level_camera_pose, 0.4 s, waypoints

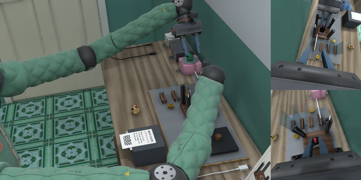R 164 869 1261, -12 77 62, 98 1 18, 20. L 161 778 1456, 12 78 -62, -99 3 -15, 40. Camera 1732, -5 54 84, 100 9 0
R541717565488577562598501518020 L540695614512578438401503485040

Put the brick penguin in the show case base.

R541718565488578562598501518033
